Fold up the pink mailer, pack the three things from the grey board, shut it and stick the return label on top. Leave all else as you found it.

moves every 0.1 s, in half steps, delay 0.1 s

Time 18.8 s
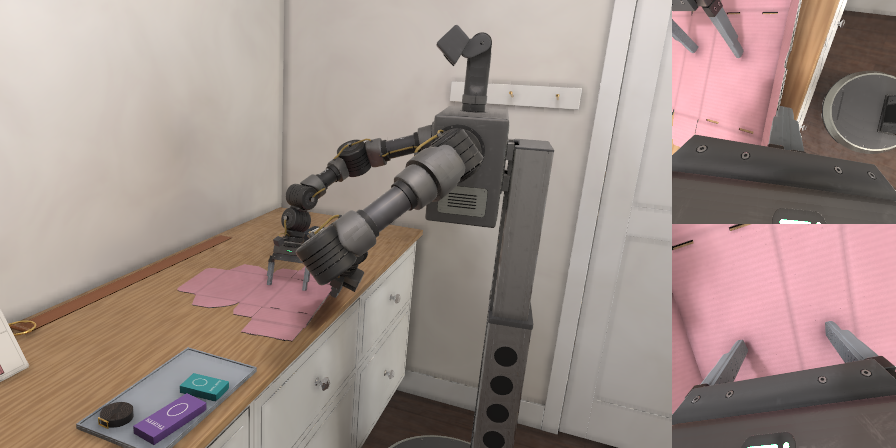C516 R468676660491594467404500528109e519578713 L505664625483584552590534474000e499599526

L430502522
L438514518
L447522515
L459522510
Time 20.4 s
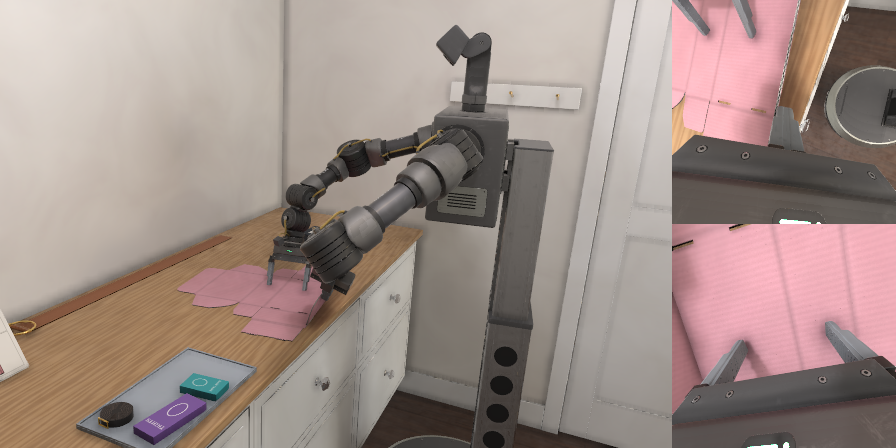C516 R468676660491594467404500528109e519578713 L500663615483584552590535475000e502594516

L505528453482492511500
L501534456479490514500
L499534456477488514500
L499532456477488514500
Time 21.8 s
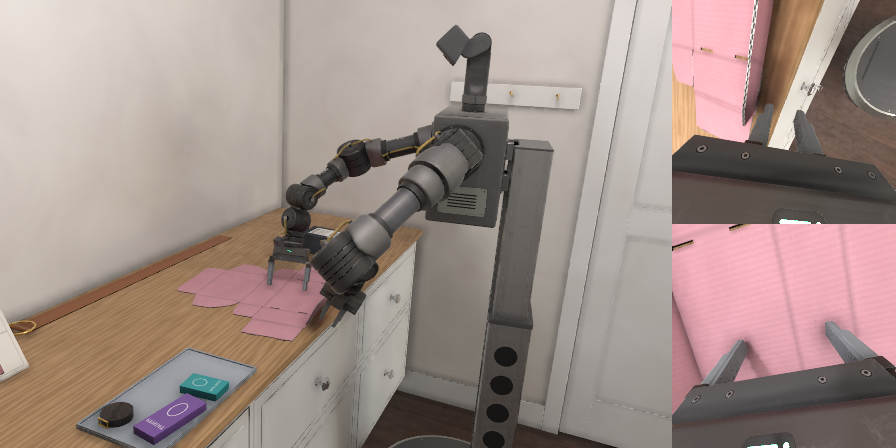C516 R468676660491594467404500528109e519578713 L502673597464589528587542475030e507598513

hold
hold
R503524499 L465498505e480484508
R503526499 L432494514501500498503e467474519
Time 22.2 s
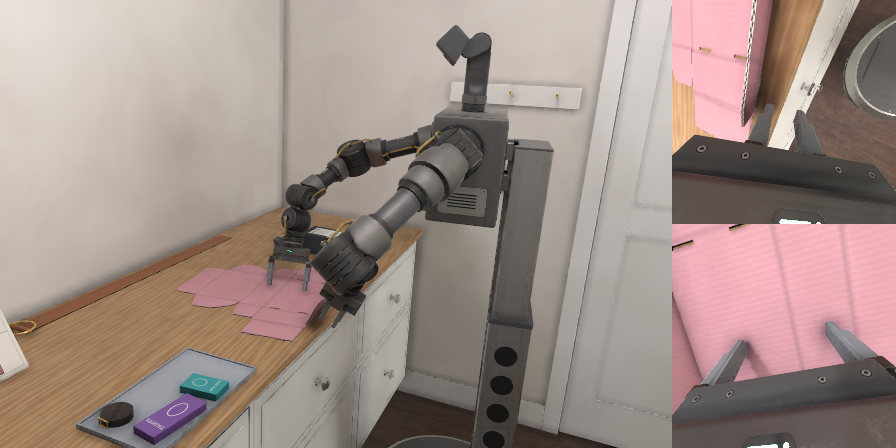C516 R468676660491594467404500528109e519578713 L502673597464589528587542475030e507598513

L425486531e454476538
L445482546500500500517e453486554
L468482561500500500500
L486488569500500500504
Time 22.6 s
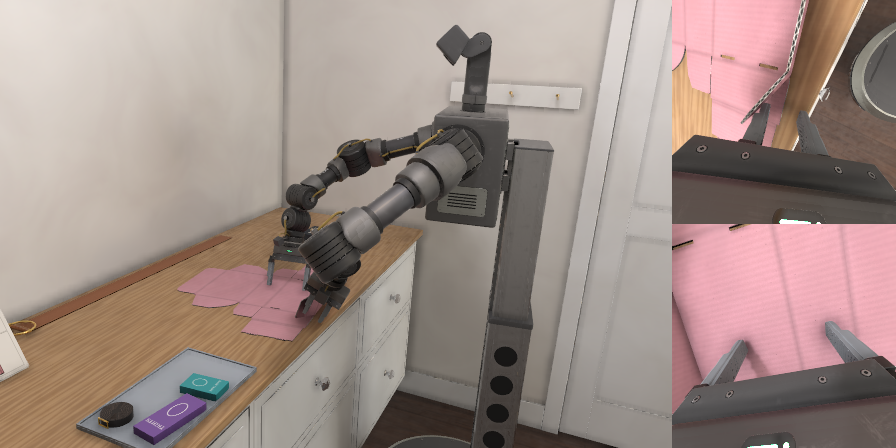C516 R468676660490594467404500528109e519578713 L492671601465589528587542475038e500594520

L502496572
L511500571500500500481
L520504561
L525508548500500500460
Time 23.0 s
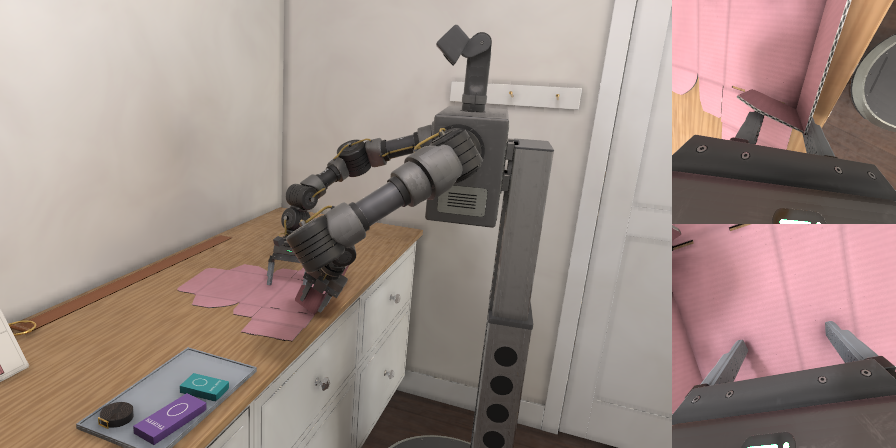C516 R468676660490594467404500528109e519578713 L491669616465589529587543475049e493597537

L525510533
L522510524
L512508516
hold
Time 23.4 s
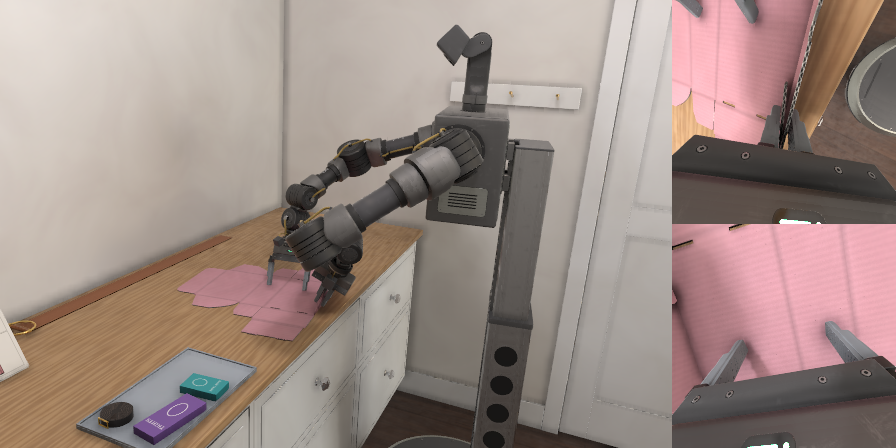C516 R468676660491594467404500528109e519578713 L496671622465589528587542475010e492600547

L498500506500500500523
L493490502
L486474498501500498540e481472507
L482460477499500491535e464436495
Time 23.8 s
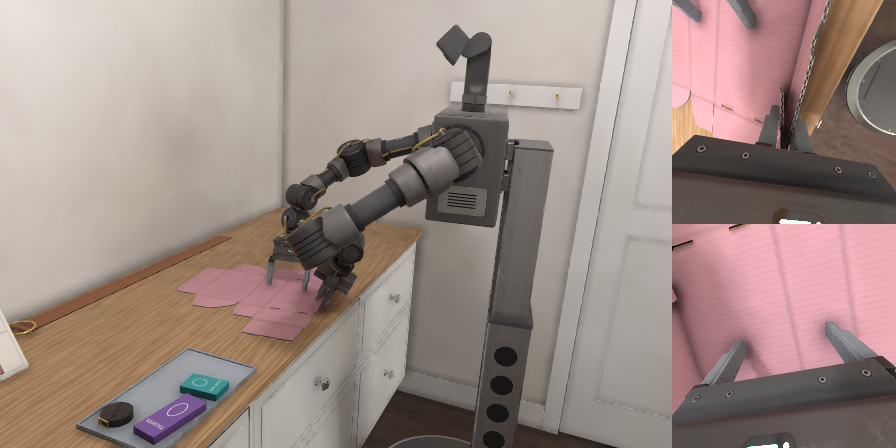C516 R468676660491594467404500528109e519578713 L497670624464589528587543475022e491600549

L484448457495500484531e454404481
L496438448491502474500e452378480
L503434446490502467464e457364476
L480456450487506475500e478400464
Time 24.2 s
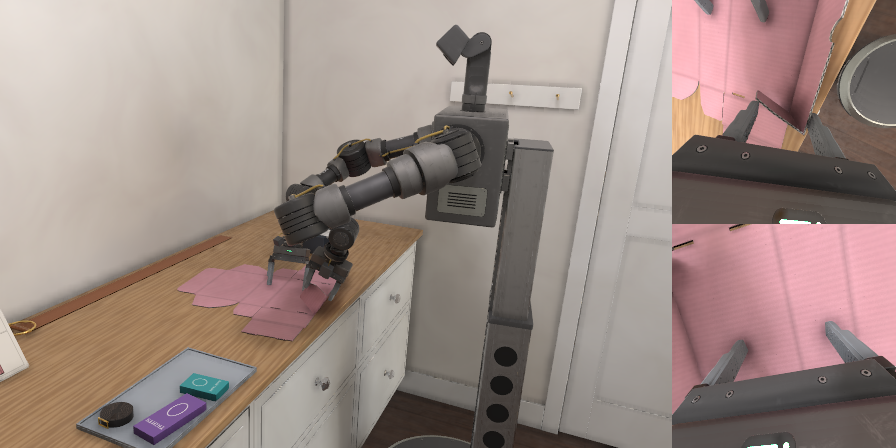C516 R468676660491594467404500528109e519578713 L495659617473593526591533474068e483583547

L446480451485512487500e496440453
L424502450485518495500
L415510450484520497500
L415520450484520497500
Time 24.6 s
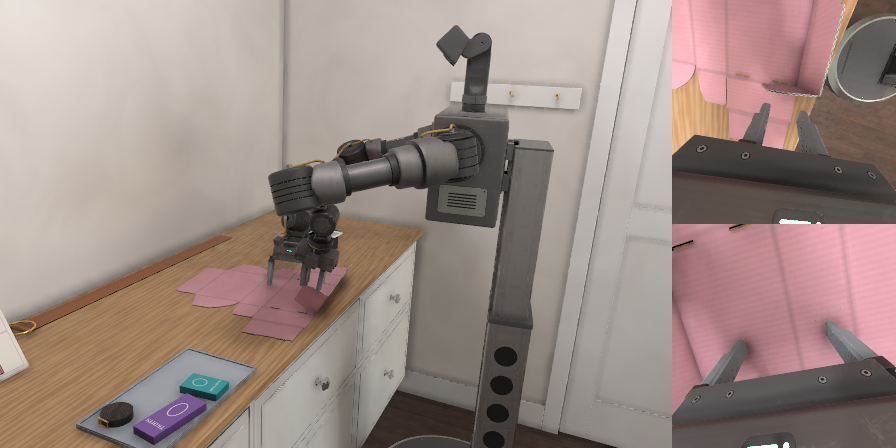C516 R468676660490594467404500528109e519578713 L489653608485597519592521467038e481568538

L415528452484520497500
L417532452484520497500
L419534453484520499500
L417532452485520500500
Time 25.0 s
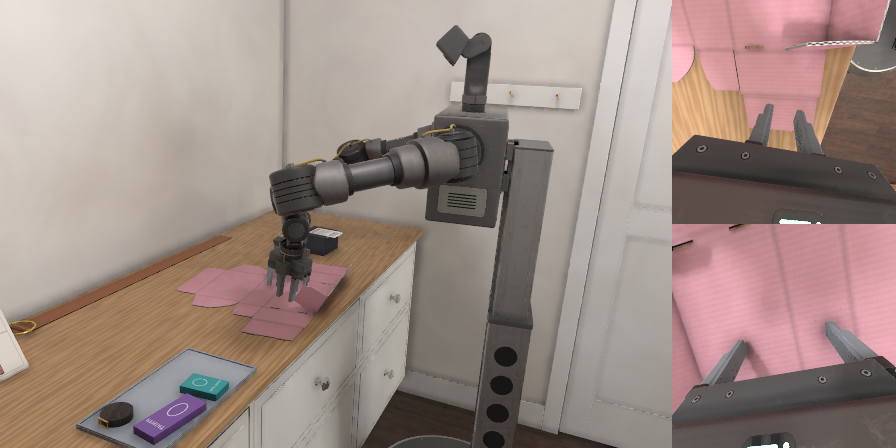C516 R468676660491594467404500528109e519578713 L471658597489599509586514450029e482567535

L419532453485518500500
L419532453485518500500e492498525
L418536455484520499500e488498538
L425542465487516500500
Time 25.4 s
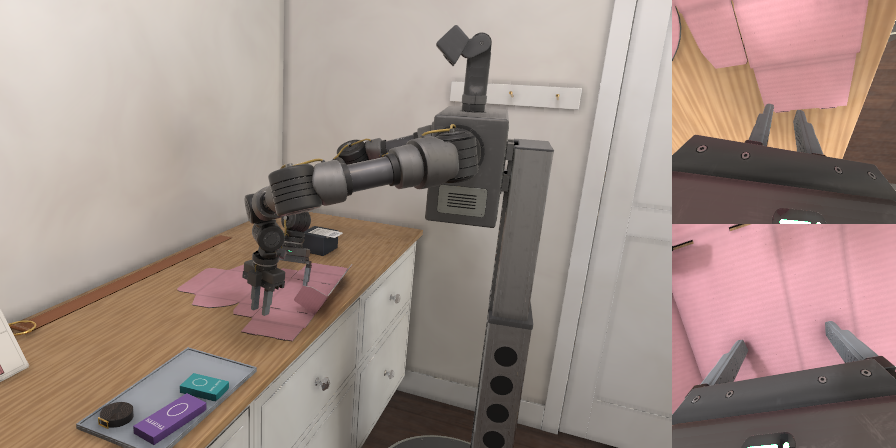C516 R468676660491594467404500528109e519578713 L455664587491600500578507438029e481567538

L438550476490512499500
L457550488
L475544498
L491532508
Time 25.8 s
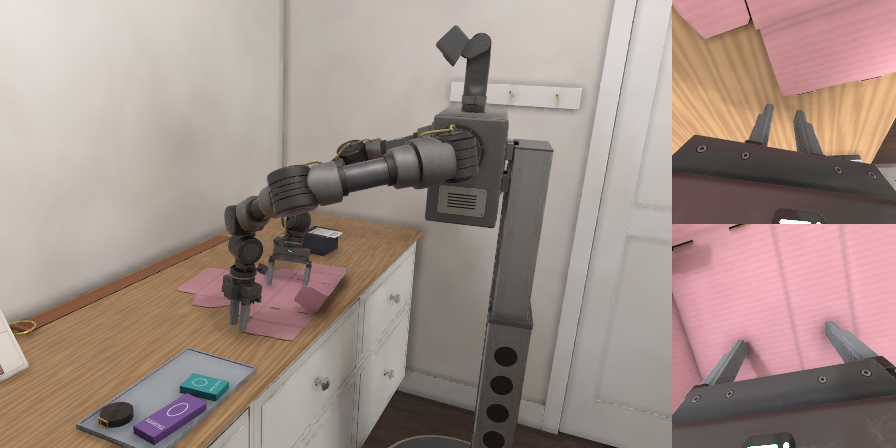C516 R468676660491594467404500528109e519578713 L442673581492599494572502431029e479571546

L500520515
L502512526
L503508528
L502502521
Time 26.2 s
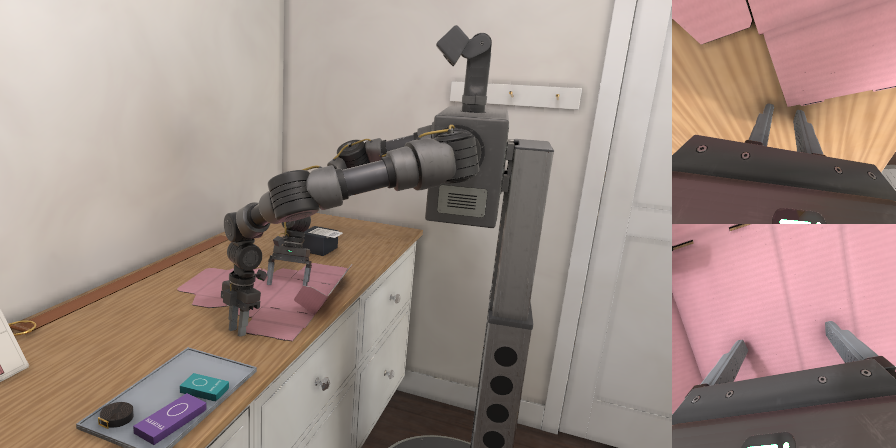C516 R468676660491594467404500528109e519578713 L442677583491599494572502431029e479574550

L501498515
L503480518
L503460522
L507448530
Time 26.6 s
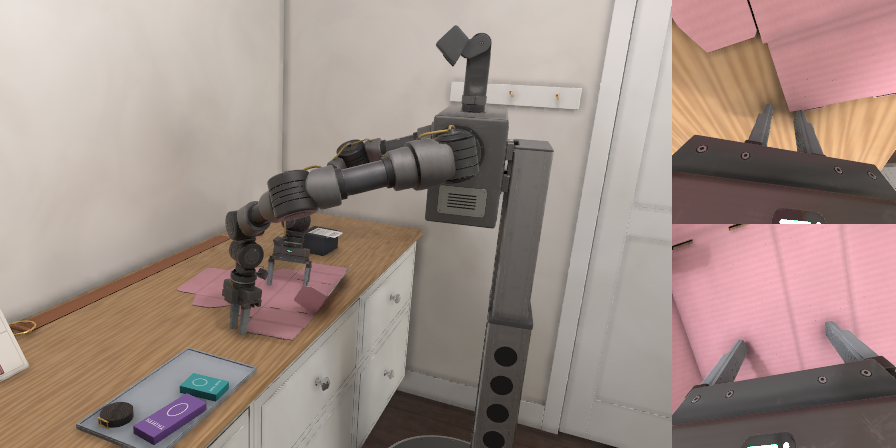C516 R468676660491594468404500528109e518578713 L442676585491599492572501431030e479573551

L507454532
L501482509
R503526499 L493516483
R501526498 L489544469
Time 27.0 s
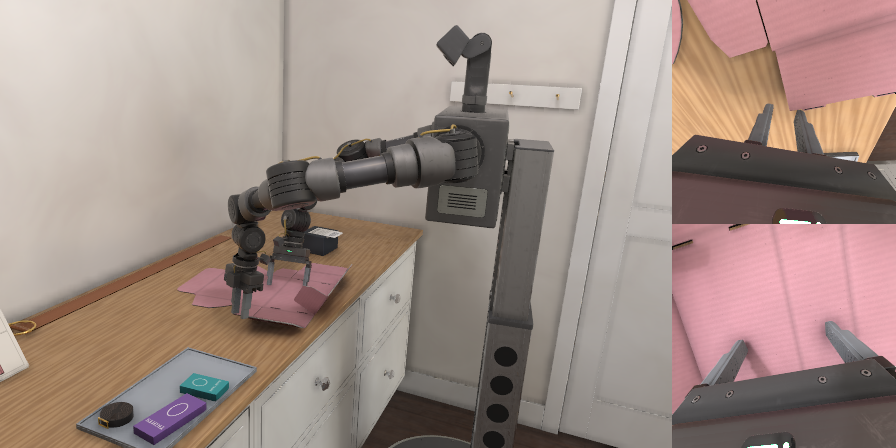C516 R468676660491594467404500528109e518578713 L443667588490599492572502430030e478568550

L491556476
L496548494
L500530513
L502512521
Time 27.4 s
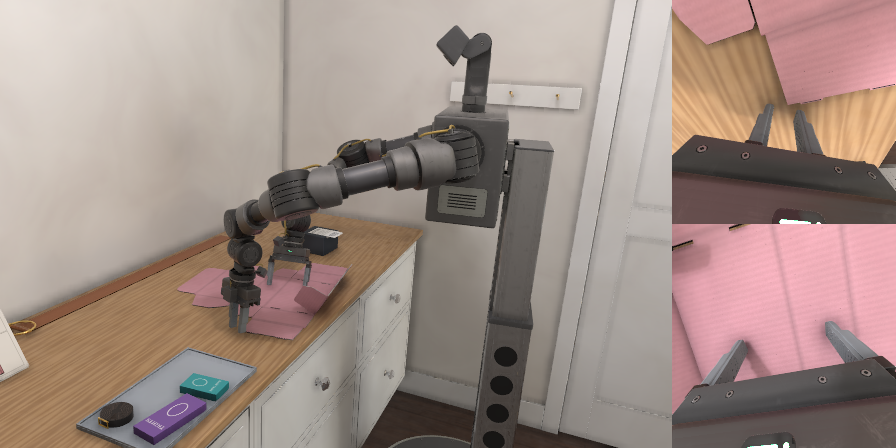C516 R468676660491594467404500528109e519578713 L442676584491599494572502431029e479573549

L500500519
L502480521
L504462527
L507454536e493466502
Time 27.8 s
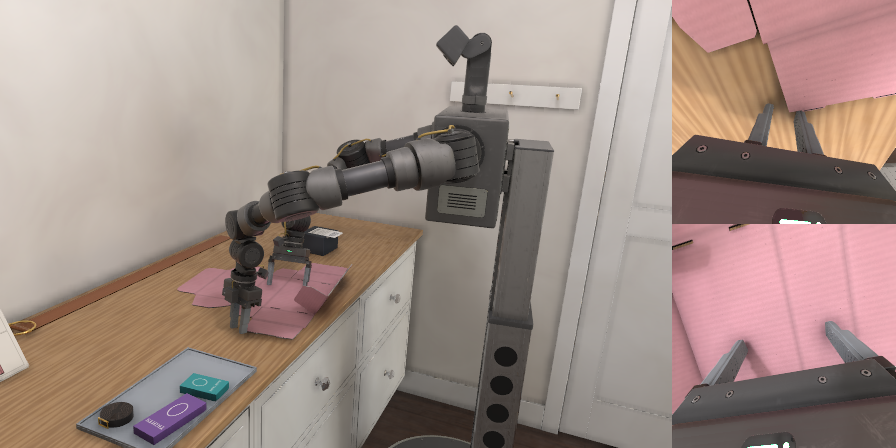C516 R468676660491594467404500528109e519578713 L442675586491599492572502431031e479573551

L509454543
L513462552
R503526499 L513470559
L514482561
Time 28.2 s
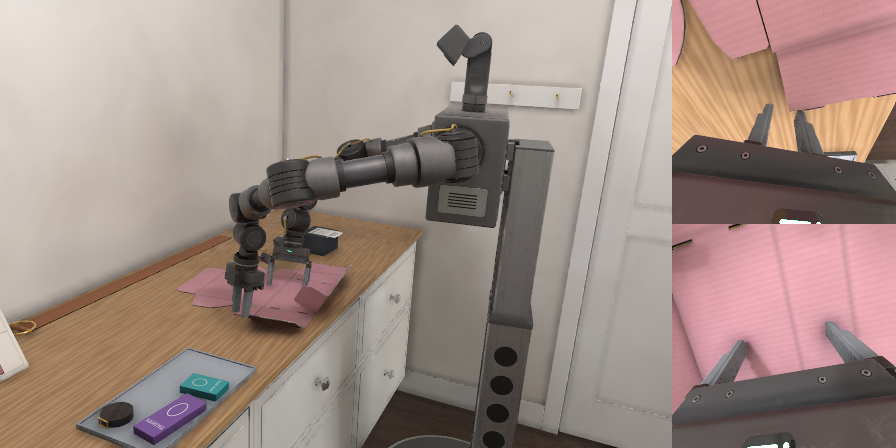C516 R468676660491594468404500528109e518578712 L444665590490599491572501431031e478567552

L508490547
R503526499 L491494510
L470496476
L445512463
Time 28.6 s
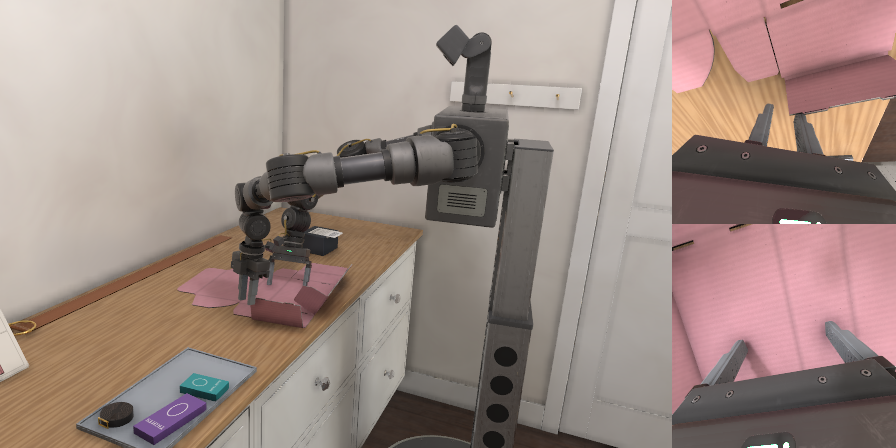C516 R468676660490594467404500528109e519578713 L446661598491599493572502430030e477565556

L434532477
L447544515499500504500
L468548547496500507500
L481548565496500507500
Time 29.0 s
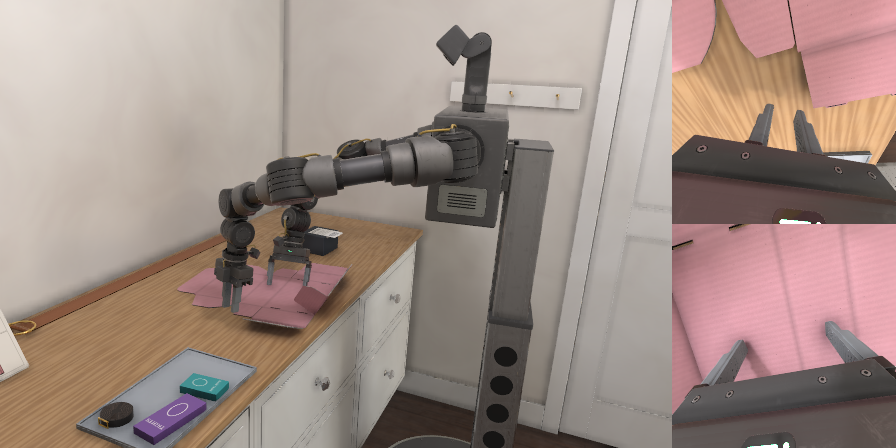C516 R468676660491594467404500528109e519578713 L436665593491599494572502431029e477568559

L486546563496500507500
L488538551496500507500
L490528537
L495522523
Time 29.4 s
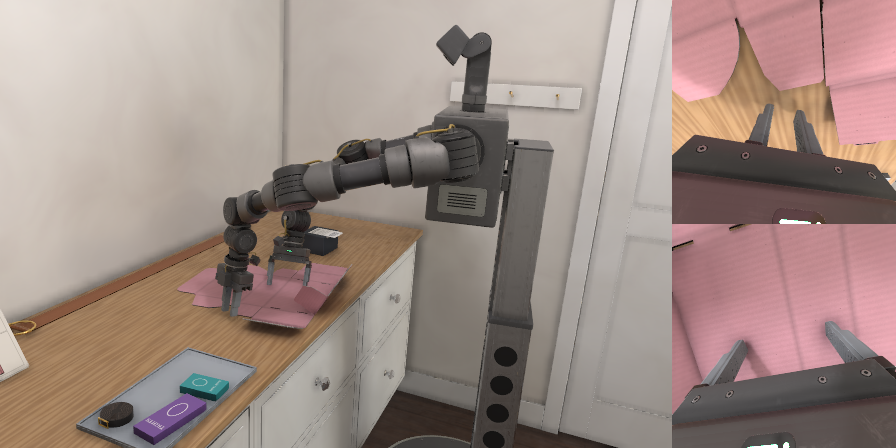C516 R468676660490594467404500528109e519578713 L433674606486599490572503431029e479575576

L499518516
L499512508
hold
L496504501
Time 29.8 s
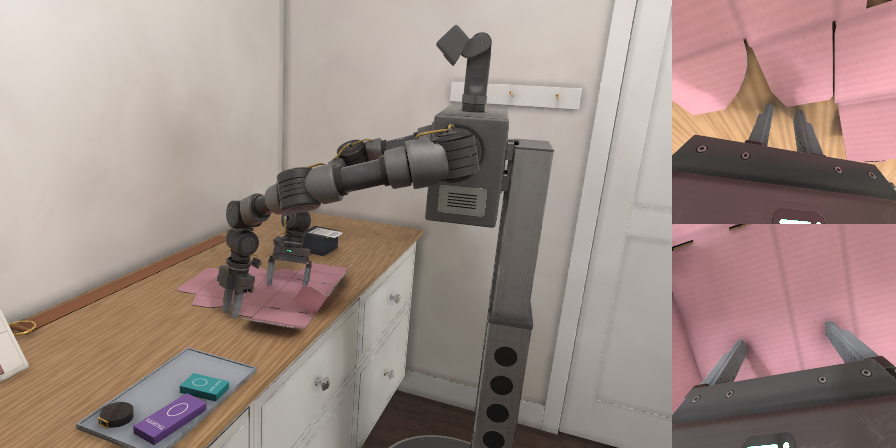C516 R468676660491594467404500528109e519578713 L433677609485598490572504431029e480578581

hold
hold
L500506515499498502500
L504508527
L504506527
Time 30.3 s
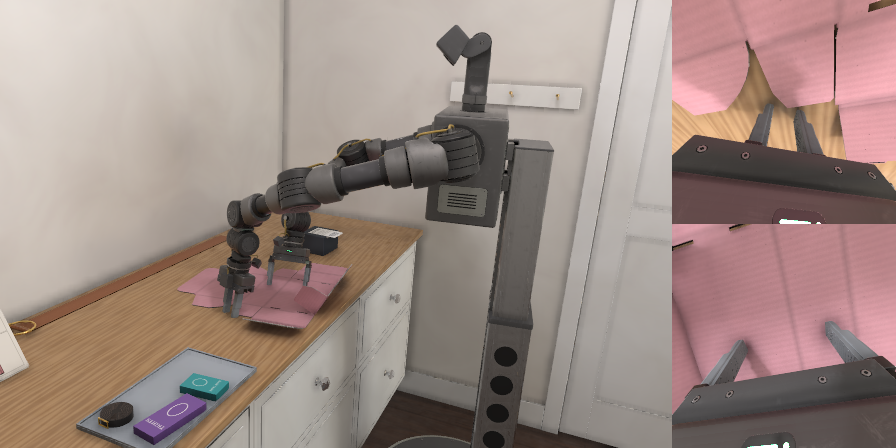C516 R468676660491594467404500528109e519578713 L433677611484598489573504431030e481578581

L502500520
L504482520
L505462525
L507456532
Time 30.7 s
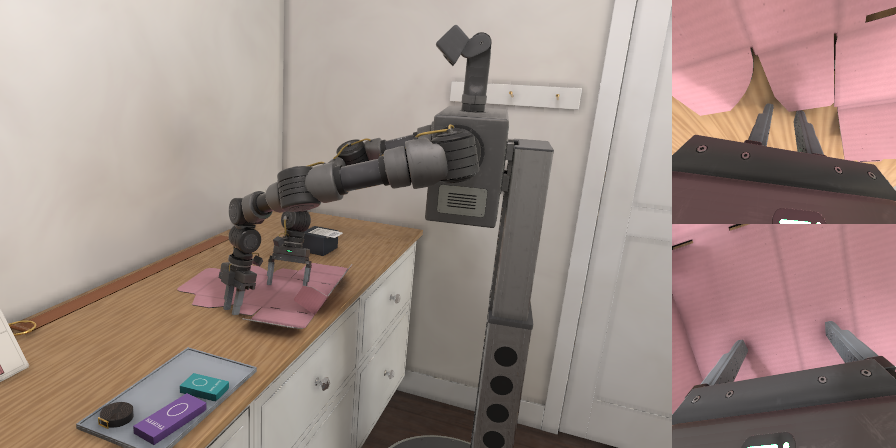C516 R468676660491594467404500528109e518578713 L433674612483598488573504431030e481577583

L509460538
L510468541
L507478536
L497496501
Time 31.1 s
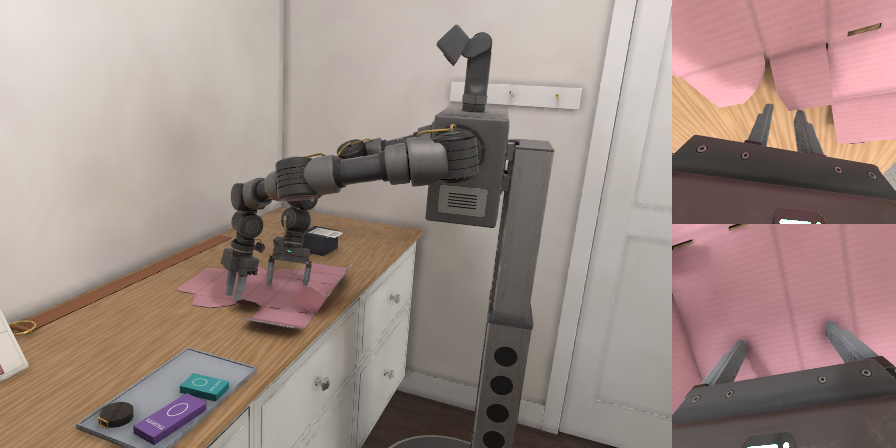C516 R468676660491594467404500528109e518578713 L434665615483598488572504431030e479571582

L489516463507498498469e489498455
L489546436509484497500
L499562439514472496500
L511562466516466497500
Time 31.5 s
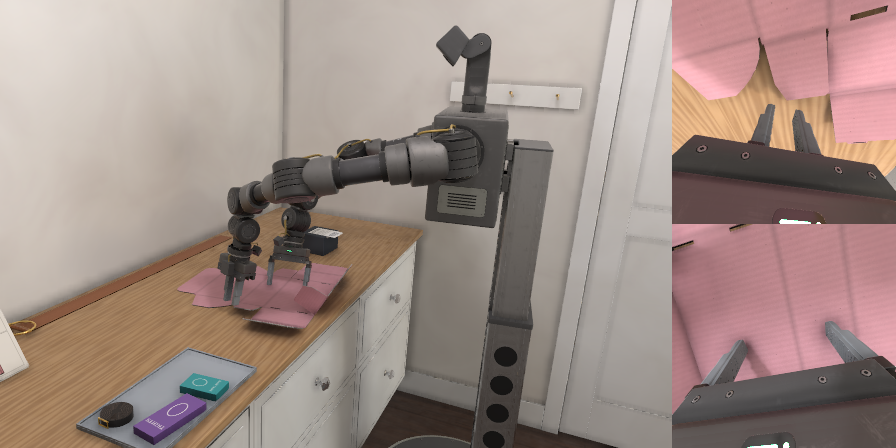C516 R468676660490594467404500528109e519578713 L433670608485599491577506436019e478571576

L516544497515464499500
L519526519513464498500
L519508525514466496500
L512488527514470496500
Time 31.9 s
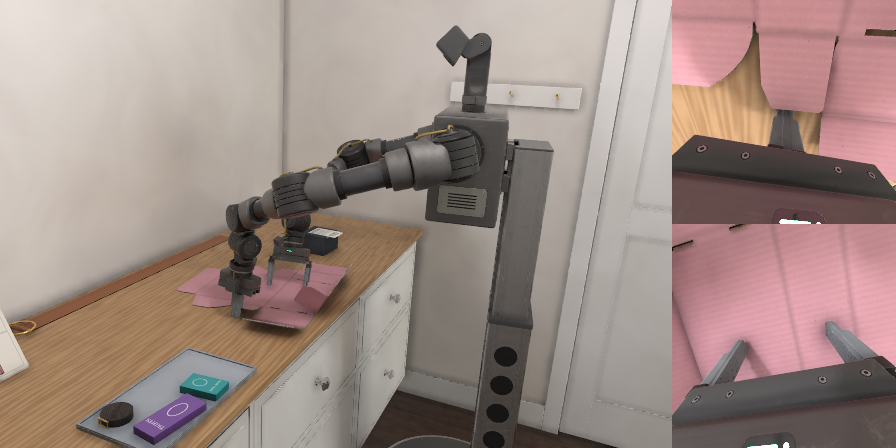C516 R468676660490594467404500528109e519578713 L437677608488599498590510458000e479578569

L507472525511474497500
L509458537509486499500
L514448549509496499500
L519450565512502502500
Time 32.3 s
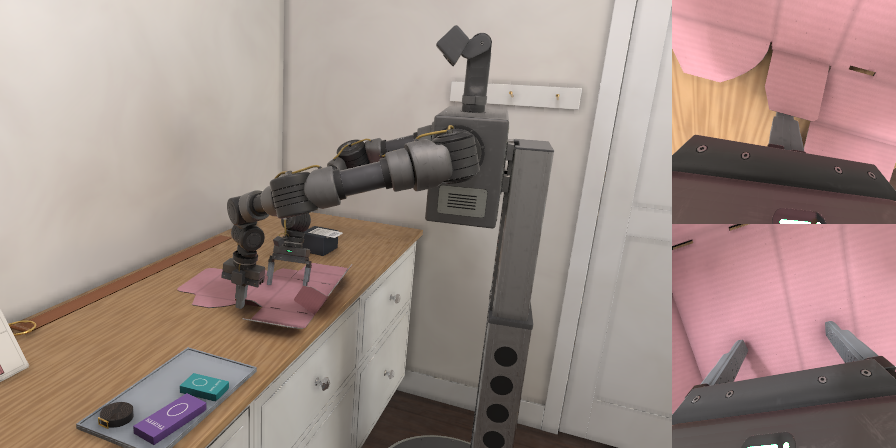C516 R468676660491594467404500528109e519578713 L440670612489599504596512474000e479577565

L523460572514502502500
L525480579516502503500
L524502581516504503500
L526530576516504503500
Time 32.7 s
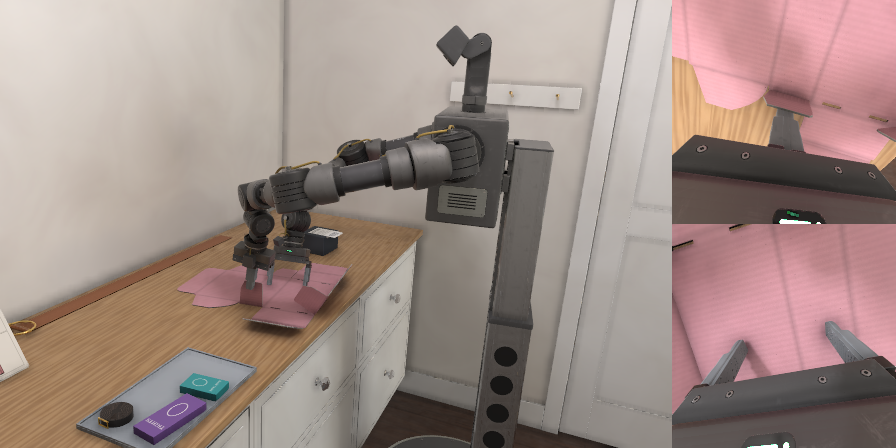C516 R468676660491594467404500528109e519578713 L445663627486598513595517474000e478574566

L521546566516502503500e511534518
L514560547510502503500
L505558529
L500540513
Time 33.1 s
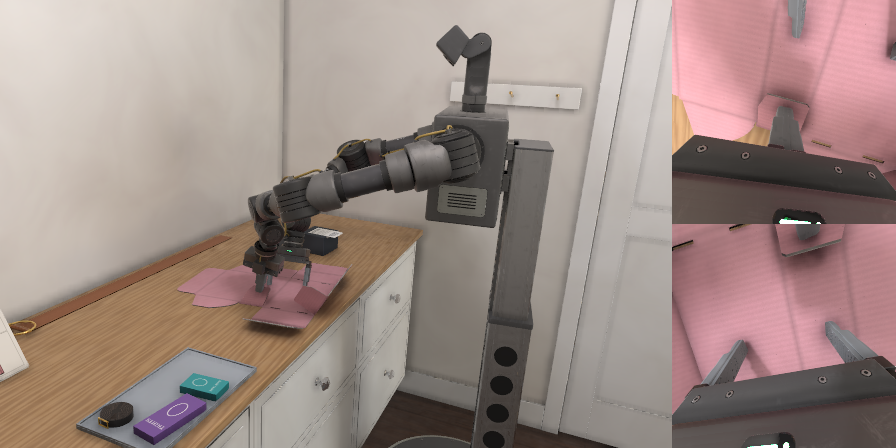C516 R468676660490594467404500528109e519578713 L449670638485596522594521474000e480581570

L497514503
L492478493
R503522499500500500460 L494450487501500496540
R503496499500500500460e496488505 L511434497505500485540
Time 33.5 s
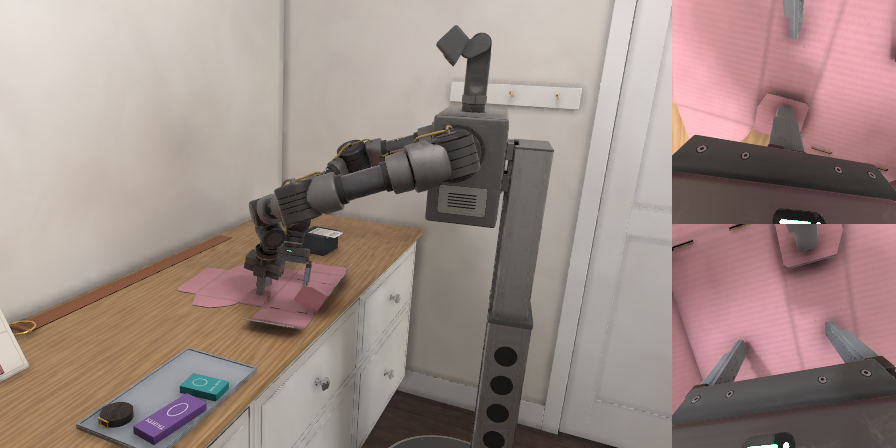C516 R468676660490594467404500528109e519578713 L450671639484596522594521474000e481583572

R501468504503498499460 L532438512508502475540
R490456530510492501460 L529458514506502481540
R488462563518484502460 L518484508503502490540
R486474582525478502460 L524520512505500491540
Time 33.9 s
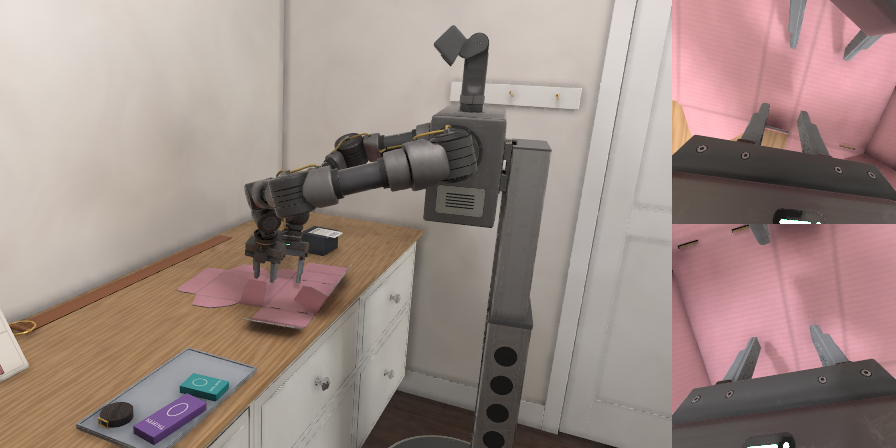C516 R467670664492595471403499524063e517573715 L454661640496597526596511473047e479577568

R482476589527476500500 L534546519508500488540
R480480588529476501500 L539556521509502486540
R481484591529476501500 L534550519507502485526
R487494592529476501500 L529538515506500489500
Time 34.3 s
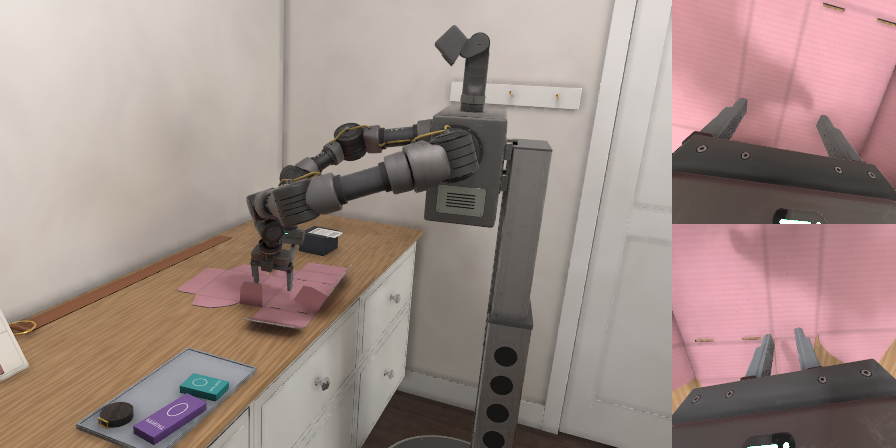C516 R465666680494599486401495509030e516565714 L460668643503595530596505473098e481582570

R491502594529476501500e498498493 L521528513504500493500
R492508592529476501500e501514496 L512522508503500497500
R492512590527476500500e503514499 L505522504
R494528570523482501500e504530495 L501520498
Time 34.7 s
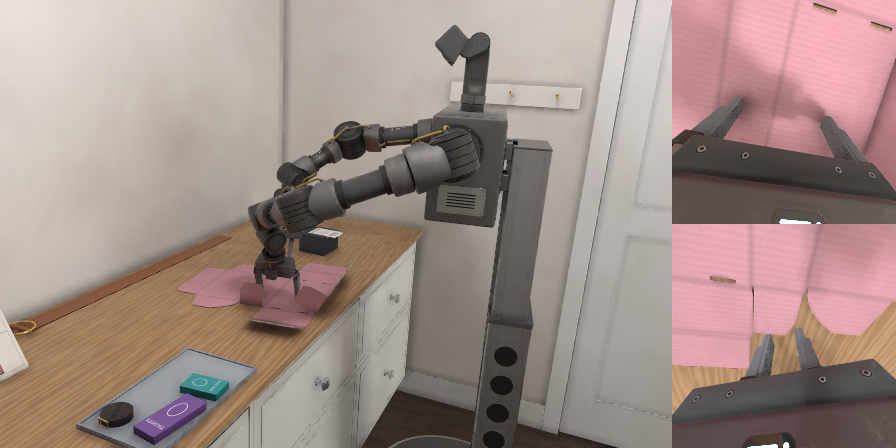C516 R462666699494600505401495491030e515563713 L464674646509594533596500473109e483587572

R495540547516486501500e502544486 L499516497
R497546522 L499520497
R496542505504498501500 L499528497
R496534492
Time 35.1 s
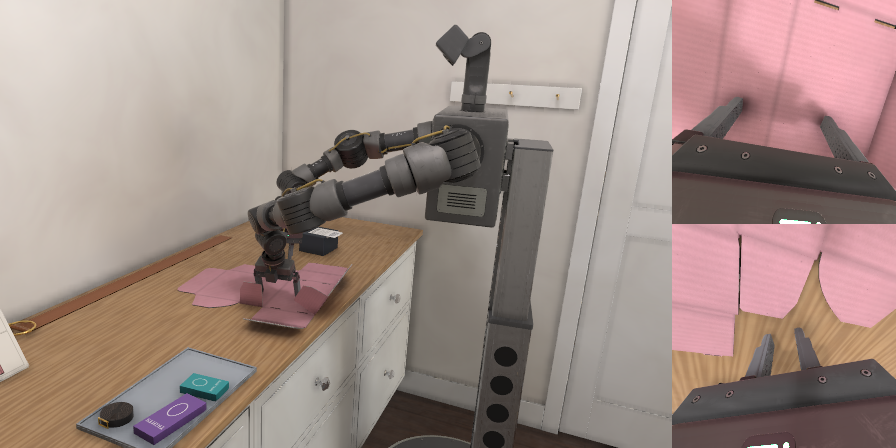C516 R461673710493598516402496480030e516570711 L464676646509594534596500473110e483588573

R493524489e504528480
R492512493
hold
hold
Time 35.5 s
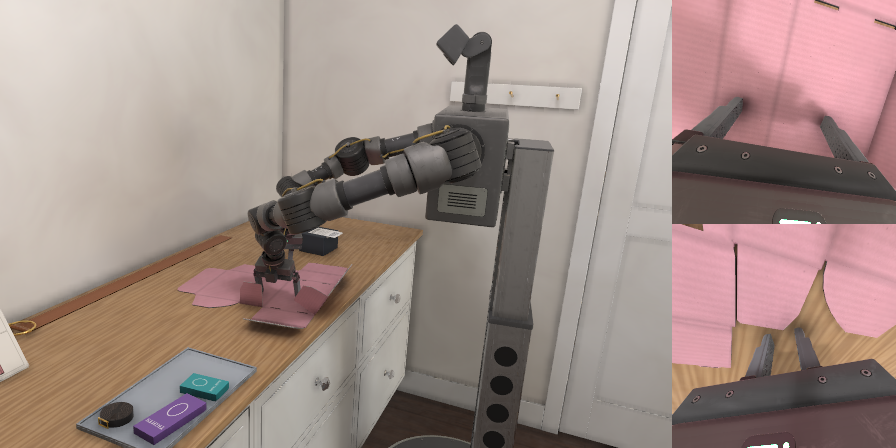C516 R461677708492598517402496480030e517576707 L464676646509594534596500473110e483588573

hold
R494504500
hold
R492506493
R485508481
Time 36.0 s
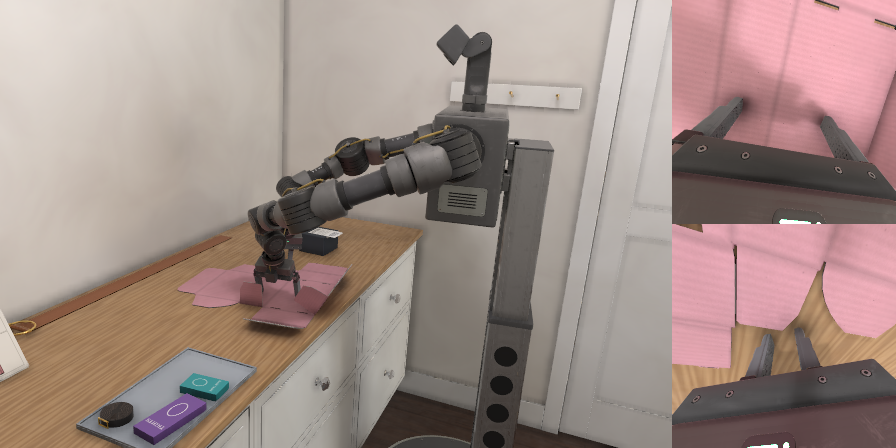C516 R461677708492598517402496480030e517576707 L464676646509594534596500473110e483588573

R483508474
R488506479500498500500
R491494482
R492474480 L500528500
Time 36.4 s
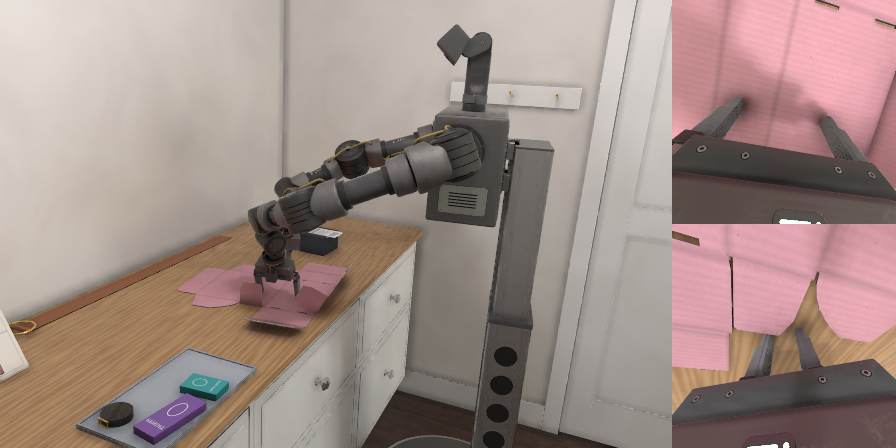C516 R460677706492598518402496479031e516578701 L464676646509594533596500473110e483588573

R489458475
R489458469
R486464464
R485472462
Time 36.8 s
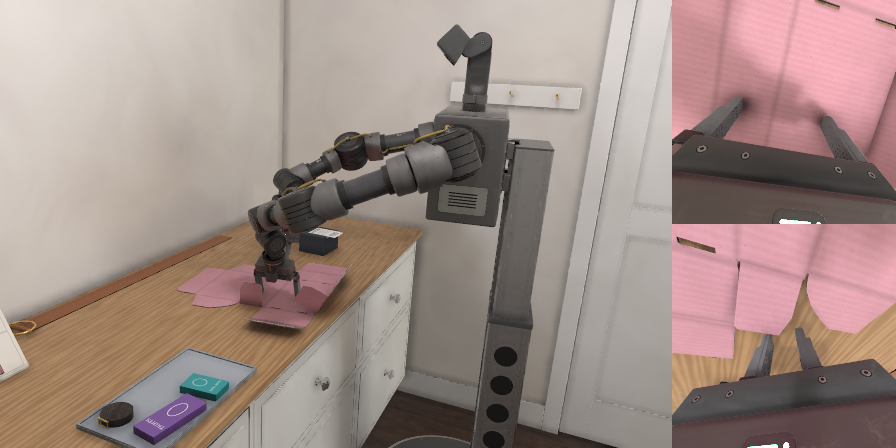C516 R459668704492598519402496479031e515571704 L464676646509594533596500473110e483588573

R491486482
R503504522
R516532554494508500469
R527556561489522503500
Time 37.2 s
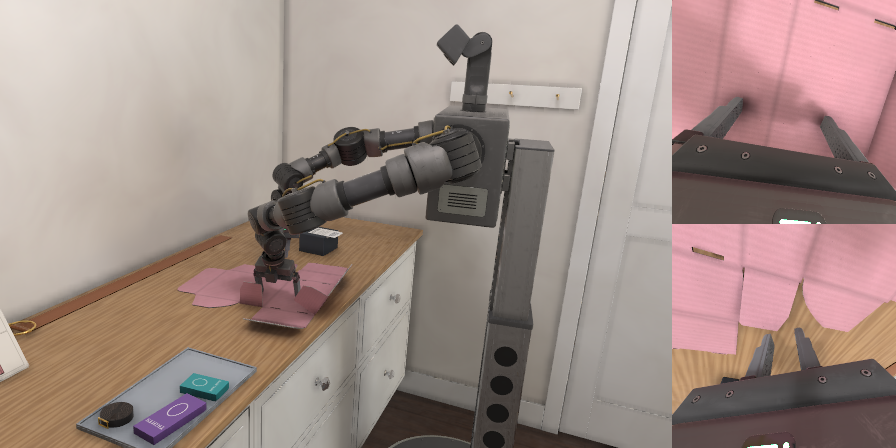C516 R459665702492598518402496479030e515568706 L464676646509594534596500473110e483588573

R528566536486532504500
R520556509486536506500
R510534482486536506500
R505518472486536504500
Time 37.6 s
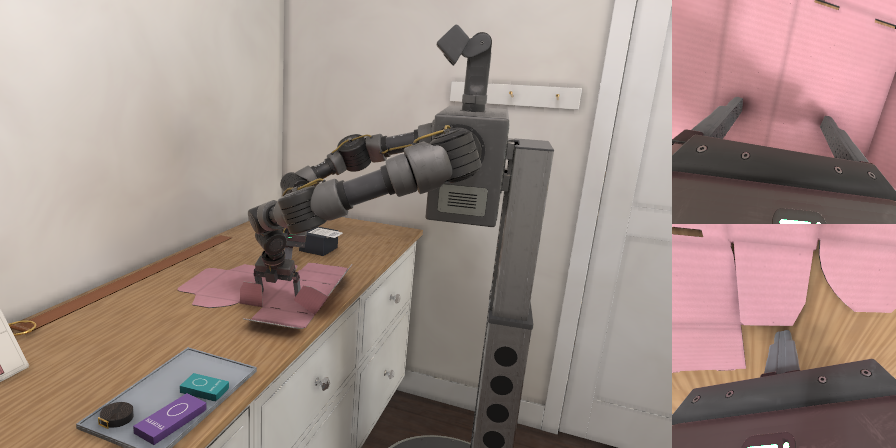C516 R465676709492599510400492502000e519574717 L464676646509594533596500473110e483588573

R499498470488532505500
R496480473489528503500
R489462469491520503500
R486452458492510504500
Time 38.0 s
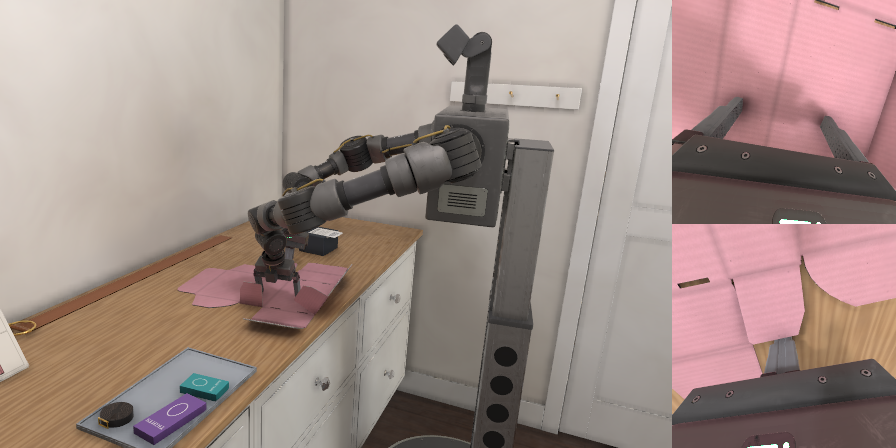C516 R466674704490599504404490525000e521576722 L464676646509594533596500473110e483588573

R483450442492502506500e491464503
R481454429489498507500
R481470421489496509500
R480490418488496511500
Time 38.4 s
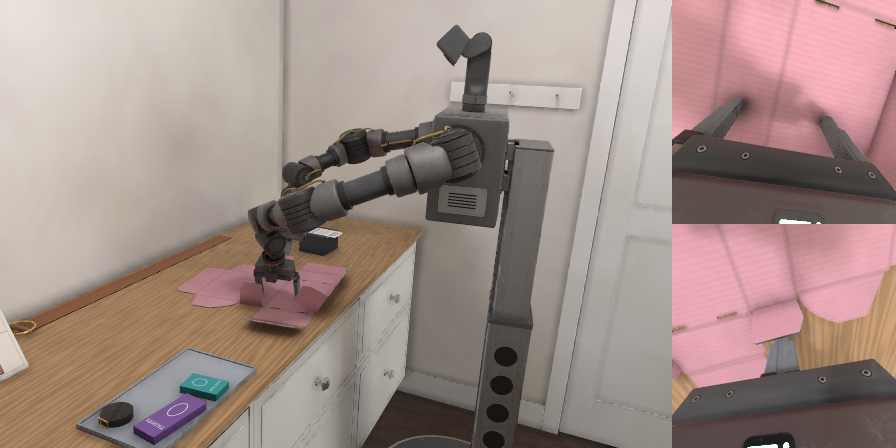C516 R463664692485599498405486527000e519570723 L464676646509594534596500473110e483588573

R481516421487498513500
R483540427488498511500
R485556441491498510500
R487562462
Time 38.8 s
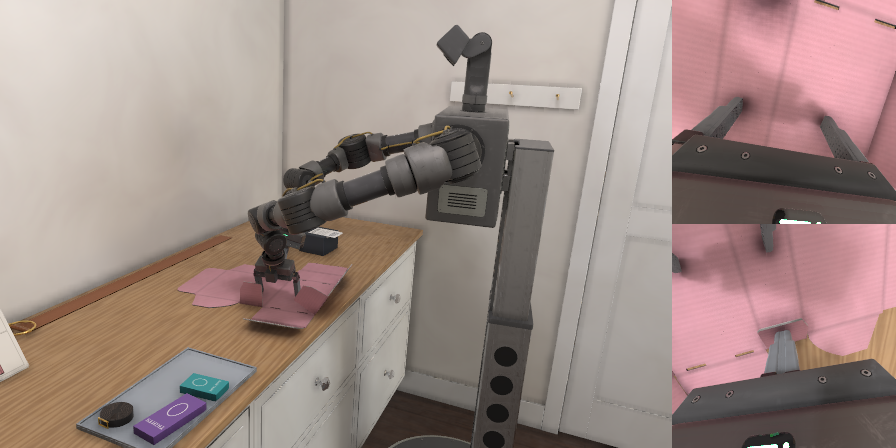C516 R461666678478597491406481527000e519573719 L464676646509594533596500473110e483588573

R492550480
R494526494
R497494503
R498466512
